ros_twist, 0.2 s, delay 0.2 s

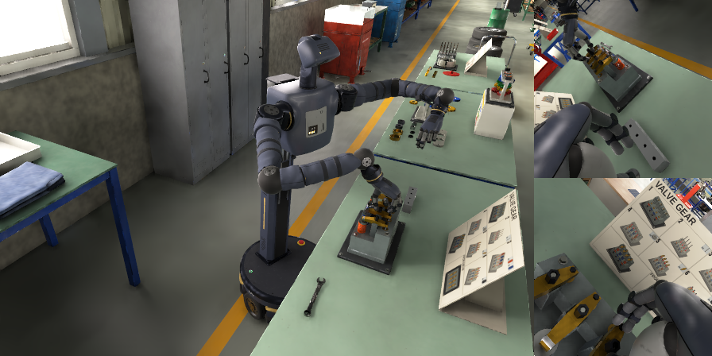R 565 -88 1029, 0 0 -100, 76 65 0, 30, tips 14 21 125, 24 67 125, 6 66 125, -10 40 66, -22 39 59. L 419 370 1088, 0 0 -100, -21 98 0, 23, tips 15 -27 124, 24 -66 125, 6 -66 125, -9 -40 66, -21 -39 59. Base. Camera 1141 -1125 1823, -65 55 -53, 63 78 3

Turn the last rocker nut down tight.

right_twist: {linear: {x: 0.006, y: 0.030, z: -0.001}, angular: {x: 0.00, y: 0.00, z: 0.00}}
right_gripper: {position: 0.014}
right_thumb: {thumb_x: 0.002, thumb_y: 0.006, thumb_z: -0.003}
right_index: {index_x: 0.000, index_y: 0.000, index_z: 0.000}
right_middle: {middle_x: 0.000, middle_y: 0.000, middle_z: 0.000}
right_ring: {ring_x: 0.000, ring_y: 0.000, ring_z: 0.000}
right_little: {little_x: 0.000, little_y: 0.000, little_z: 0.000}
left_twist: {linear: {x: 0.000, y: 0.000, z: 0.000}, angular: {x: 0.00, y: 0.00, z: 0.00}}
left_gripper: {position: 0.023}
left_thumb: {thumb_x: 0.000, thumb_y: 0.000, thumb_z: 0.000}
left_index: {index_x: 0.000, index_y: 0.000, index_z: 0.000}
left_middle: {middle_x: 0.000, middle_y: 0.000, middle_z: 0.000}
left_ring: {ring_x: 0.000, ring_y: 0.000, ring_z: 0.000}
left_little: {little_x: 0.000, little_y: 0.000, little_z: 0.000}
cmd_vel: {linear: {x: 0.000, y: 0.000}, angular: {z: 0.00}}
